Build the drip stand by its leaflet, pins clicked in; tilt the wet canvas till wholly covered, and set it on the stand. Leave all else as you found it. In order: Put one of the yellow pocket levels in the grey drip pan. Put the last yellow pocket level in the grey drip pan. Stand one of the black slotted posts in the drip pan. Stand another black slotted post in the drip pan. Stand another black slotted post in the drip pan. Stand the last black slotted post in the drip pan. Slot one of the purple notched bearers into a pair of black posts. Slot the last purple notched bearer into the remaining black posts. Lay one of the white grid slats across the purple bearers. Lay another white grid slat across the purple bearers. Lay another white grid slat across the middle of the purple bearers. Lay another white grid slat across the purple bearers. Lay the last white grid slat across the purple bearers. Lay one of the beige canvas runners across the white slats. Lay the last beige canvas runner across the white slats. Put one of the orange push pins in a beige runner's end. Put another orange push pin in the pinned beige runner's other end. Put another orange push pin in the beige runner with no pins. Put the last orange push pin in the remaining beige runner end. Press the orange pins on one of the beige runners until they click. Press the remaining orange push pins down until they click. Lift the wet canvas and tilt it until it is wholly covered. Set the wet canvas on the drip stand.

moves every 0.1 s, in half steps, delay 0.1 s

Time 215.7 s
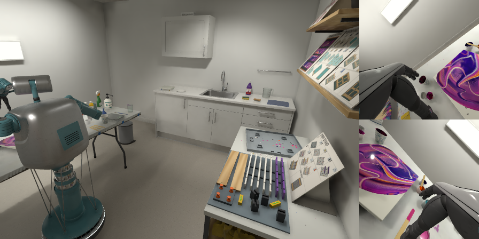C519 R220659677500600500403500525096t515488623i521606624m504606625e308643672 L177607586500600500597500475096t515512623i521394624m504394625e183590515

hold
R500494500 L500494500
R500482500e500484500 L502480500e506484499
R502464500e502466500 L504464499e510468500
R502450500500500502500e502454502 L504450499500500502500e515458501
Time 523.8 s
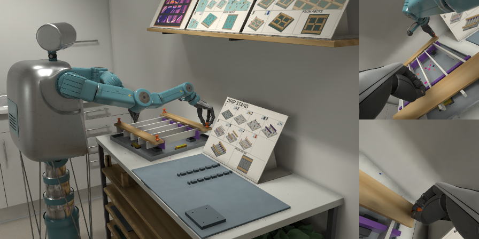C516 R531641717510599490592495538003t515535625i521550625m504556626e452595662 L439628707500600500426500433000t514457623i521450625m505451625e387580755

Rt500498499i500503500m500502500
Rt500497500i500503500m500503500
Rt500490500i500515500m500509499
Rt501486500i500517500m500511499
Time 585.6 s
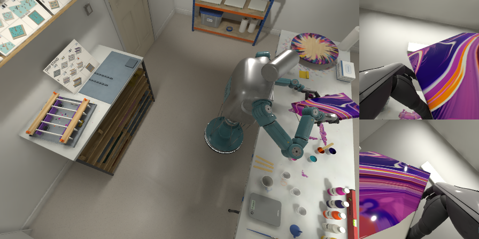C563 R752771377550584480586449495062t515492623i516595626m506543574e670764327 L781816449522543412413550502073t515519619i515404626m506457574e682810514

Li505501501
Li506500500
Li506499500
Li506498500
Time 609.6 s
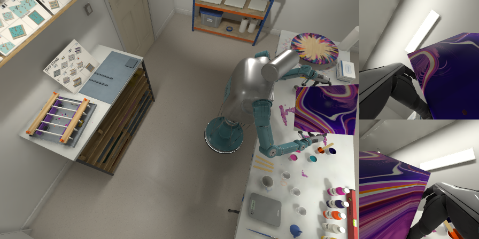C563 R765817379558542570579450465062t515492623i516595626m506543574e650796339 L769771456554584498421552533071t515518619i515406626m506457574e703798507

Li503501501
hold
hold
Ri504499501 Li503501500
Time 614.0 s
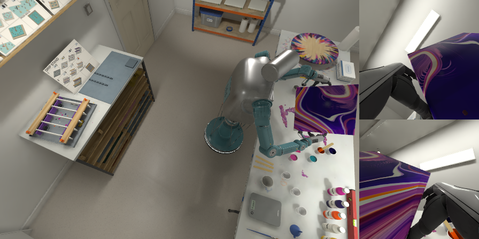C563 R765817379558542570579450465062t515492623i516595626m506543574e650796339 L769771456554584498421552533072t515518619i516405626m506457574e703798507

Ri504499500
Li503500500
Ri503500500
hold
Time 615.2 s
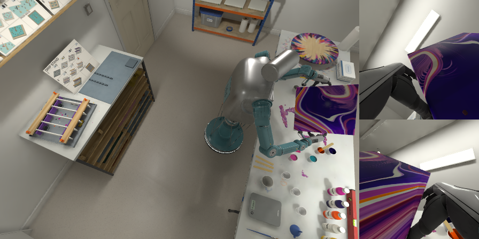C563 R765817379558542570579450465062t515492623i516595626m506543574e650796339 L769771456554584498421552533072t515518619i516405626m506457574e703798507

Li503501500
Li503500500
Ri504500500
hold
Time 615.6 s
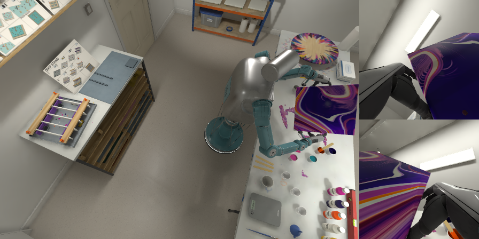C563 R765817379558542570579450465062t515492623i516595626m506543574e650796339 L769771456554584498421552533072t515518619i516405626m506457574e703798507

hold
hold
hold
Ri503500501
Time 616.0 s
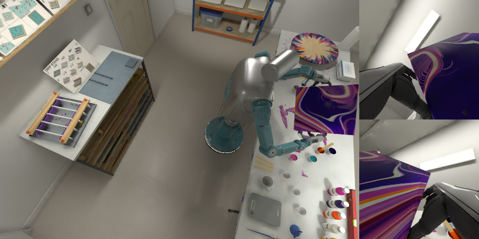C563 R765817379558542570579450465062t515492623i516595626m506543574e650796339 L769771456554584498421552533072t515518619i516405626m506457574e703798507

hold
hold
hold
Ri504498500
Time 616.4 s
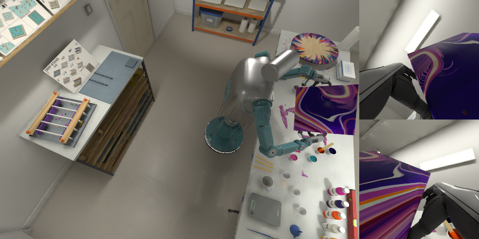C563 R765817379558542570579450465063t515492623i515596626m506543574e650796339 L769771456554584498421552533072t515518619i516405626m506457574e703798507

Ri504499500
Ri504498501
hold
hold
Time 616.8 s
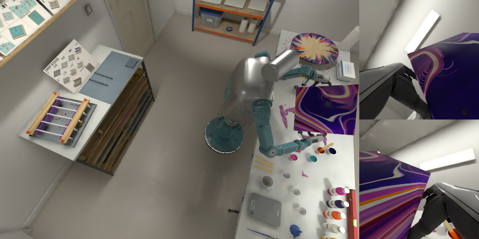C563 R765817379558542570579450465062t515492623i516596626m506543574e650796339 L769771456554584498421552533072t515518619i516405626m506457574e703798507

Ri504500500
Ri504501500
Ri504502499
Ri504503499
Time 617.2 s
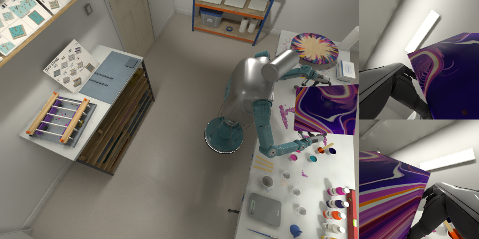C563 R765817379558542570579450465063t515492623i516596626m506543574e650796339 L769771456554584498421552533072t515518619i516405626m506457574e703798507

Li503499500
hold
Ri504501500 Li503500500
hold
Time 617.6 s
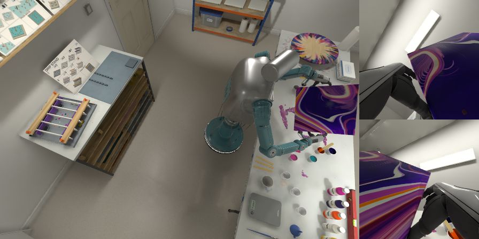C563 R765817379558542570579450465062t515493623i516597625m506543574e650796339 L769771456554584498421552533072t515517619i516404626m506457574e703798507

Ri503500501
Ri503500501
Ri503499501 Li503501501
hold
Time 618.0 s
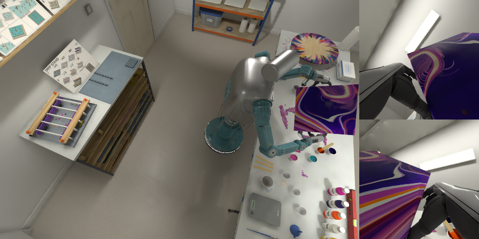C563 R765817379558542570579450465062t515493623i516596626m506543574e650796339 L769771456554584498421552533071t515517619i516405626m506457574e703798507

hold
hold
hold
hold
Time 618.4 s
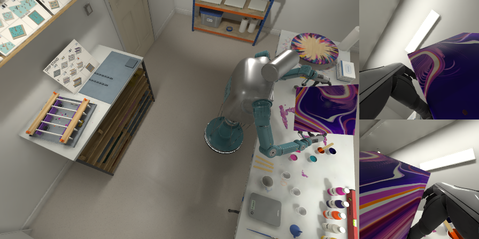C563 R765817379558542570579450465062t515492623i515596626m506543574e650796339 L769771456554584498421552533072t515518619i516404626m506457574e703798507

hold
Li503500500
hold
Ri504500500
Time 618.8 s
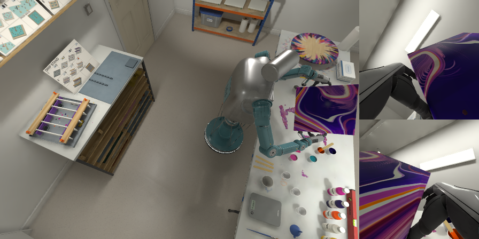C563 R765817379558542570579450465062t515492623i515596626m506543574e650796339 L769771456554584498421552533072t515517619i516405626m506457574e703798507

hold
hold
R498484511496498499500 L499510494498504502500
R497480507491498498500 L502514498494504503500
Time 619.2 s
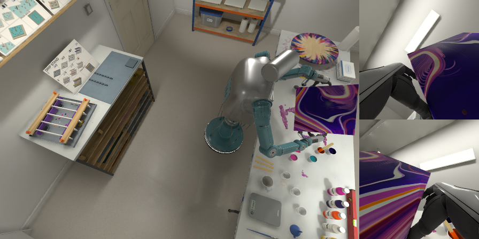C563 R765816379558543569579450465062t515492623i516595626m506543574e650796338 L769771456554584497421552533072t515517619i516405626m506457574e703798507

R494472503487500498500 L504522501490506502500
R492464500482504499500i504500501 L507530503484508503500
R487456496476506501500 L509540504478510504500
R485448497472506501500i504499501 L513548506472512503500
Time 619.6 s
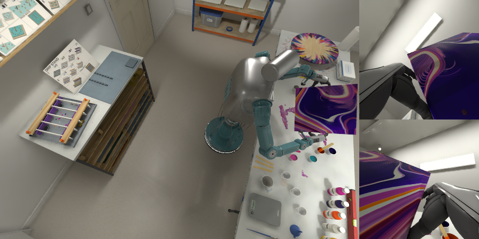C563 R763812376560551562579447468062t516492623i515596626m506543574e647793334 L771776458552584485421554530072t515517619i515404626m506457574e698802511

R483442497468506502500 L515554503468514504500
R482440501466508502500i504499500e498452460 L515556501466514504500
R483440505464508505500e506446458 L514556497467514506500i503501500
R483438507467506508500i504500500 L513554493469512510500i504501501
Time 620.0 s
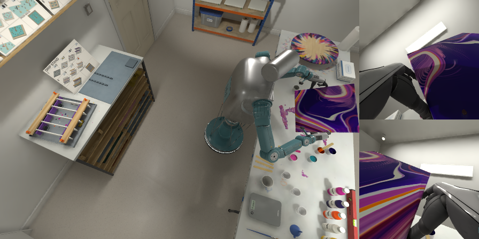C563 R760802372562566543578443475062t515492623i516595626m506543574e646785326 L775786459547580462421557523071t515517619i515405626m506457574e688807517

R484446511475504517500 L509544492477510519500
R486456513485502527500 L502528489485508527500i504501501
R488472514494500534500 L498512488494504532500
R492482514501498536500 L496500489502504534500i505502501
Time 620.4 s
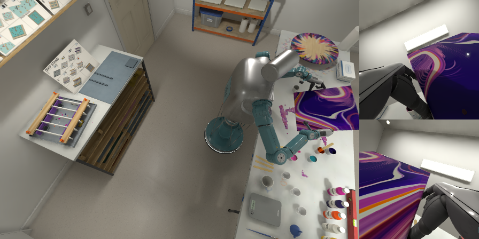C563 R757795371551580533586454478062t515492623i516595626m506543574e651772320 L776793459532581451413546519072t515517619i515404626m506457574e688807518

R496488513507496535500 L494492489509504535500
R496488513509496535500 L494490489509504537500
R497488515508496533500 L494490489509502535500
R499486515506496533500i503500501 L494490491508504533500i505501500
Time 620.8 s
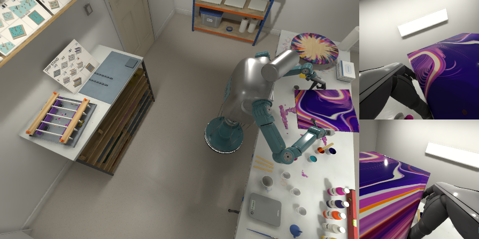C563 R755793371529588537595478477062t515492623i516596626m506543574e657764319 L775792459511588455404522520072t515517619i515404626m506457574e699801516

R499488515506496529500i503499501 L494490491507504527500
R499490515506496523500 L496492491506504523500i505500500
R498492513505498515500 L494492489505504517500
R499492515502498512500i503499500 L494494489504504511500i505500501
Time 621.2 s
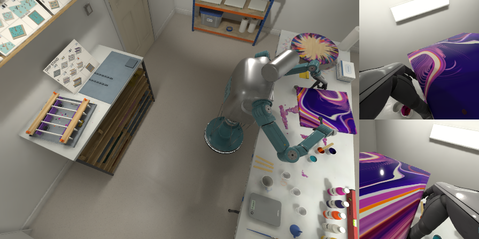C563 R755792372514590541597496476062t515492623i515596626m506543574e661761320 L774791459495591458402504521071t515517619i516404626m506457574e706795514

Li504501501
R501496514500496502500i503500500 Li504502501
Ri504501500 L496496489
hold
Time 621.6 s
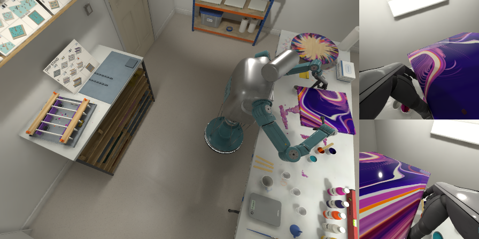C563 R754792372511590541597499476062t515492623i515596626m506543574e662761321 L774791460492591459402501521071t515517620i516404626m506457574e707794514

hold
Ri504500501
hold
Ri504499501
Li504502501
Ri504499500
hold
Ri504500500
Ri504501500
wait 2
Ri504500501 Li504501500
hold
Ri504499501
hold
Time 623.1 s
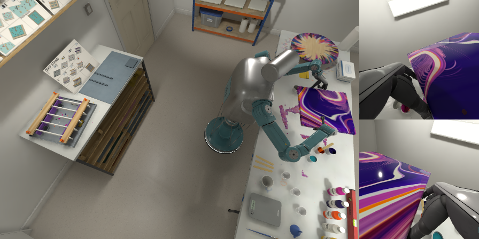C563 R754792372511590541597499476062t515492623i515596626m506543574e662761321 L774791460492591459402501521071t515517620i516404626m506457574e707794514

hold
Ri504499500 Li503501501
Ri504500500 Li503502501
hold
Li504503501
Ri505501500
Ri505500500
hold
Ri504500501
Ri504500501
Ri504499501
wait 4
Li504501501
Ri503500500
hold
hold
hold
Li505501500
hold
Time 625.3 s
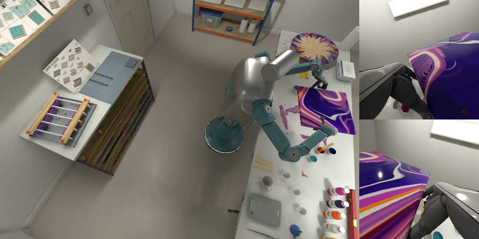C563 R754792372511590541597499476062t515493623i516596626m506543574e662761321 L774791460492591459402501521072t515517619i515404626m506457574e707794514

Li505500500
Ri503499501
hold
Li504501501
hold
Ri504499500 Li504502501
hold
Ri504500500
hold
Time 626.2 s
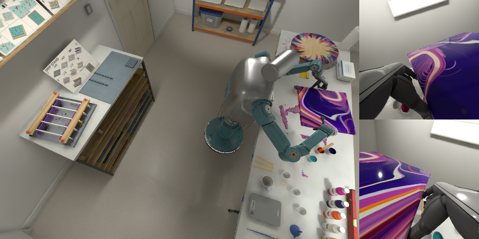C563 R754792372511590541597499476063t515492623i515597626m506543574e662761321 L774791460492591459402501521072t515517620i516404626m506457574e707794514

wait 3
Ri504500501
hold
Ri504499501
hold
Li504501500
hold
hold
Ri504499500
R500496512500496498500i504500500 L496498489500504498500i504501501
R500498512499496494500i504502500 L496500489499504494500
R500498512498498490500 L494500489498504488500i504502501
R499500515497498484500i505501500 L494502489497504482500i504503501
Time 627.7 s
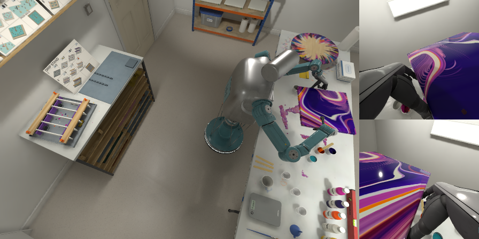C563 R755792372513590541597496477063t515493623i515597626m506543574e661761320 L775791459494591459402503521071t515517620i516404626m506457574e705795514

R499502515496498478500 L496502491494504477500
R501504514493496473500 L496504491493504473500
R502504512492496467500 L496506489492504469500
R502502512491498465500i504501500e475522497 L496506489493504465500
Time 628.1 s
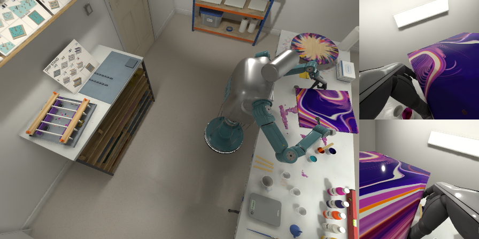C563 R755793371527589537595480477062t515493623i516597626m506543574e657765319 L775792459509589455404520520071t515517619i516405626m506457574e698801517

R501504514493498463500 L496506489493504463500
R501504514493496463500i503501500 L498506488493504463500
R505508513495496464500i503501500 L496500489495504464500
R509516515502496465500i503500500 L494488489502502465500
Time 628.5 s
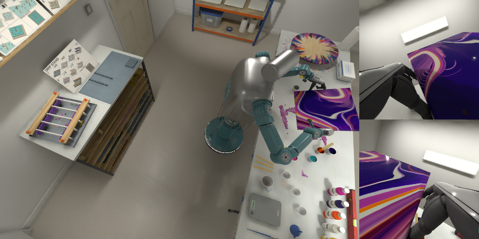C563 R756794371549581532587456478062t515493623i516596626m506543574e651771320 L776794459530582451412544519071t515517619i516405626m506457574e688807519

R511530516511494470500 L488476490512500469500
R514542518522490477500 L483462487524498477500
R518548519530488484500i503500501 L479450486532496486500
R519548523533486490500 L478446482535494491500
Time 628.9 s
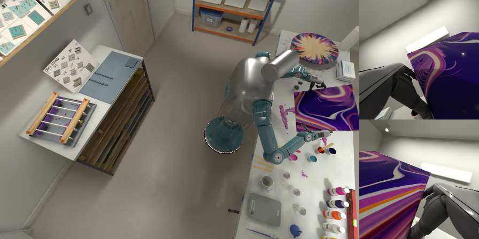C563 R759801372561567542579443476062t515493623i516595626m506543574e646784326 L775788459547579461421557522071t515517619i516405626m506457574e688807518

R517546527533486494500i503499501 L478446480536492495500
R516542530533486494500 L477450476534492498500i504501501
R514536532529488494500 L479456475532494496500
R514526530526490495500i504499500 L481464477528496497500
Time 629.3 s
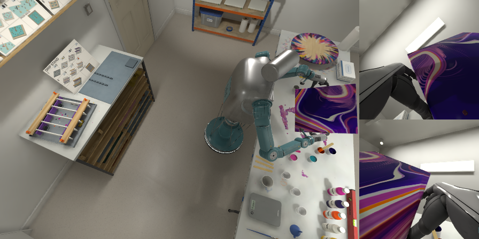C563 R763811375560552561579447469062t515492623i515596626m506543574e647794334 L772777458551584483421554529072t515518619i516405626m506457574e698802512

R511518528520492496500 L484472481522496498500
R508510523513494495500i504500500 L488482482516498499500i503501500
R506502519507494497500 L491490485510500500500i503500500
R503494516504496497500i504501501 Li503499500
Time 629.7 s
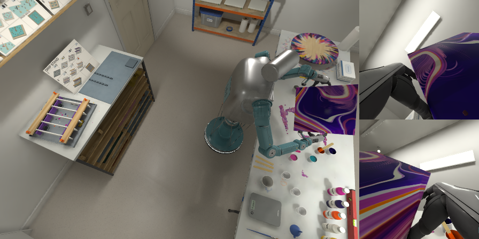C563 R765816378558543569579450465062t515492623i515595626m506543574e649797339 L770771456554584496421552533072t515518619i516405626m506457574e703798508

hold
Ri505499501
hold
Li503499500
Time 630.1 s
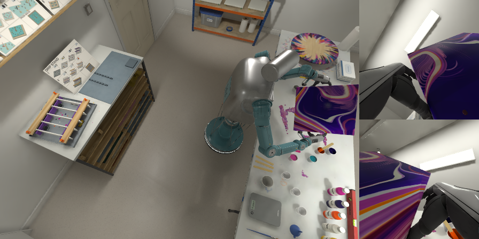C563 R765817379558542570579450465062t516492623i515596626m506543574e649797339 L770771456553585497421551533072t515518619i516404626m506457574e704798508

hold
hold
hold
hold
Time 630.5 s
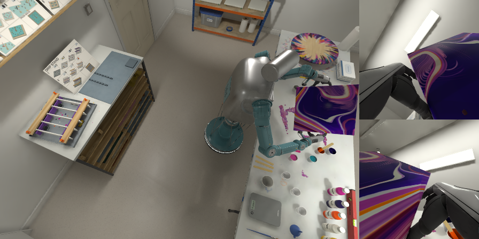C563 R765817379558542570579450465062t516492623i516596626m506543574e649797339 L770771456553585497421551533072t515517619i516404626m506457574e704798508

Ri504499501 Li503499500
Ri504500500
Ri505501500
Ri505502499
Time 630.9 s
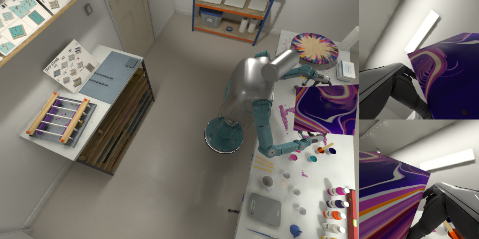C563 R765817379558542570579450465063t516492623i516596626m506543574e649797339 L770771456553585497421551533072t515517619i516404626m506457574e704798508

hold
Ri504503500
Ri504502500
hold
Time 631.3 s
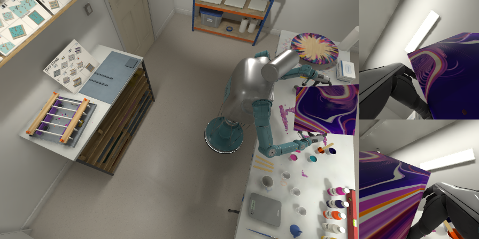C563 R765817379558542570579450465063t516493623i516598626m506543574e649797339 L770771456553584497421551533072t515517619i516403626m506457574e704798508

Ri504500500
hold
Ri504500501 Li503500500
hold
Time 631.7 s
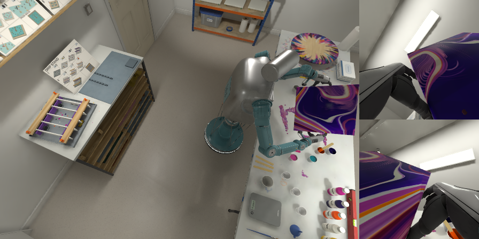C563 R765817379558542570579450465062t516493623i516597626m506543574e649797339 L770771456553584497421551533072t515517619i516403626m506457574e704798508

Ri503499501
hold
Ri503498501 Li502500500
Ri504499500
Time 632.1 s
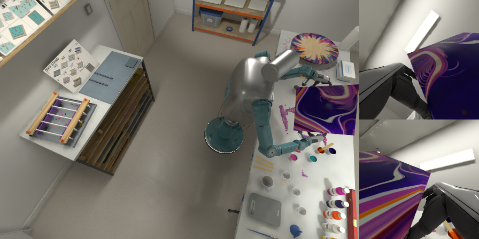C563 R765817379558542570579450465063t516492623i515597626m506543574e649797339 L770771456553585497421551533071t515517619i516404626m506457574e704798508

Ri504500500
Li503500501
Ri504499501
Li503501501
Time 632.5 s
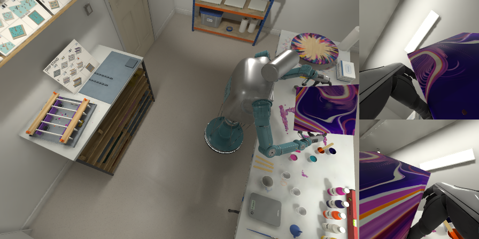C563 R765817379558542570579450465063t516492623i515597626m506543574e649797339 L770771456553585497421551533072t515517619i515404626m506457574e704798508

hold
Ri504501500
Ri504502499 Li503500500
R500486510498498498500 L499508494
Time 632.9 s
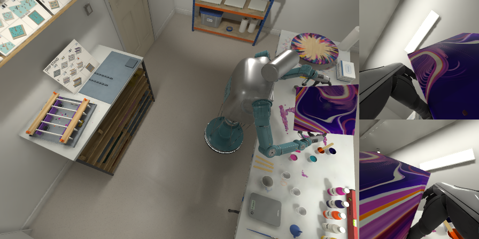C563 R765817379558542570579450465063t516492623i515597626m506543574e649797339 L770771456553584497421551533072t515518619i515405626m506457574e704798508

R497482507494500499500i504501500 L501514496496504501500
R494474503488502500500i504501501 L504522499490506502500i504499500
R492466500482502499500i504500501 L505528503484508503500
R489456498478504500500 L509538506478510504500
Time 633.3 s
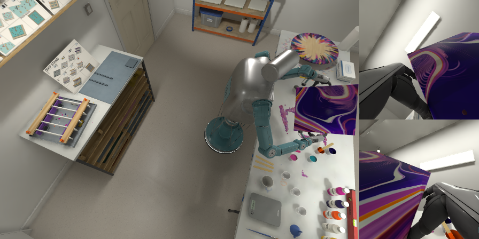C563 R764815377559547566579449466063t515493623i516598626m506543574e648795336 L771773457553584492421553532072t515517619i515404626m506457574e700800510

R487450496472506501500i504501500 L511546506474512505500
R484444499468506502500i504501500 L513552506470512504500i504500500
R482440499466508502500e501444453 L515556501468512504500
R482438503466508504500 L514556497467514506500i504501501
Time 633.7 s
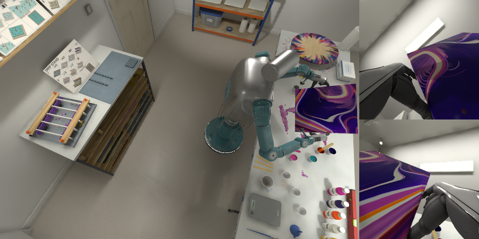C563 R761805373562562549578444472063t515492623i516598626m506543574e646787328 L774783459549582469421557525071t515517619i515405626m506457574e691806517

R481438508467506508500 L513554493467514508500
R484446511472504515500 L509546492474510515500
R486454513481502526500 L504532489482508526500i504502501
R490468512492500532500 L500516488494506532500
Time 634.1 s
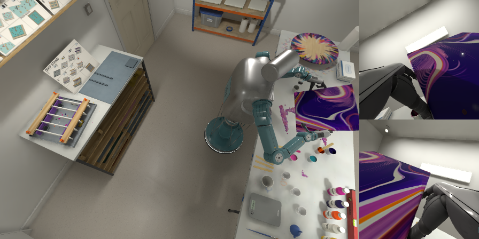C563 R758797371558574534581446478063t515492623i516597626m506543574e650773320 L776792459540578452418554519072t515517619i515404626m506457574e687807519

R492480514500498535500 L496502489502504534500
R495486515507498535500 L494494489507504535500
R496486513507496537500 L494490489509504535500i504501500
R497488515509496535500 L494490491509504535500
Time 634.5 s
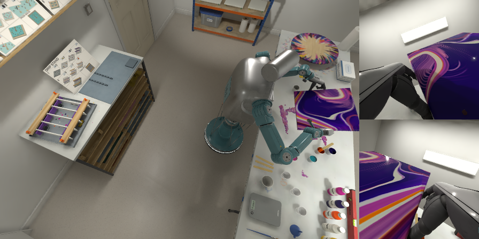C563 R756794371539586534592468477063t515492623i516597626m506543574e655763318 L776793459520586452408532520072t515517619i515404626m506457574e696802518

R499488515508496533500i503501500 L494490491508504533500
R499488515506496529500 L494490491508504529500
R499490515505496526500 L494492489507504525500i505500501
R499492515503498518500 L494492489505504517500
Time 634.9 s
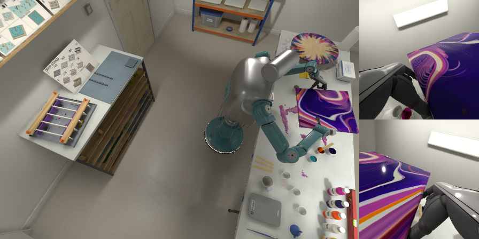C563 R755792372519590539597490476063t515493623i515598626m506543574e661759319 L775792459499590457403510521071t515517619i515405626m506457574e704796516

R498492513504498511500 L494494489504504511500i505501501
R500494512501496508500 L494494489501504506500
L496496489
R501496514500498500500 L496498489500504500500i504502501
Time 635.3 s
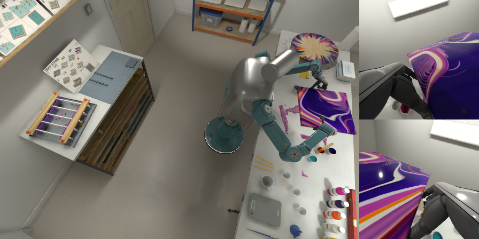C563 R754792372511591541597499476063t515493623i515598626m506543574e663758320 L775791459492591458402502521071t515517620i516403626m506457574e707794515

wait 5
Li504501500
hold
hold
Ri504500500
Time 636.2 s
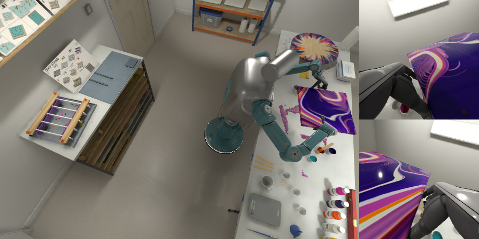C563 R754792372511591540597499476062t515493623i515597626m506543574e662758320 L775791459492591458402501521071t515517620i516404626m506457574e707794515

hold
Li504501501
Ri504500501
Li504502501
hold
Ri504500500
Ri504502499
